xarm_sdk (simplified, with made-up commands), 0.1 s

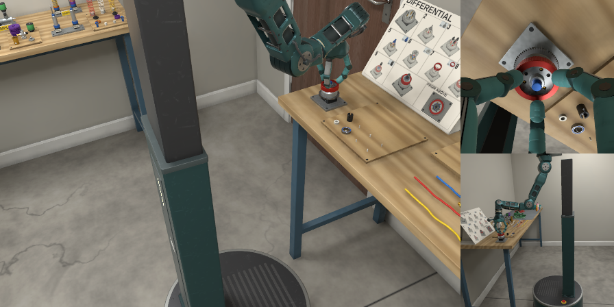R 454 223 76, 0 0 -100, 27 -96 0, 38, tips 0 -27 152, 24 14 152, -24 14 152. Base. Camera -255 -895 830, 23 75 -63, 94 -35 -6
arm.set_servo_cartesian([453.6, 223.0, 76.2, 179.7, 0.0, 15.9])
arm.set_gripper_position(220)
arm.move_thumb(0.0, -27.2, 152.3)
arm.move_index(23.8, 13.7, 152.4)
arm.move_middle(-23.9, 13.8, 152.4)
base.move(0.0, 0.0, 0.0)

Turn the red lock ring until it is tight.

arm.set_servo_cartesian([454.0, 224.0, 72.1, 179.7, 0.0, 7.4])
arm.set_gripper_position(219)
arm.move_thumb(0.0, -27.5, 152.1)
arm.move_index(23.5, 13.8, 152.5)
arm.move_middle(-23.7, 13.9, 152.4)
base.move(-0.1, 0.0, 0.0)
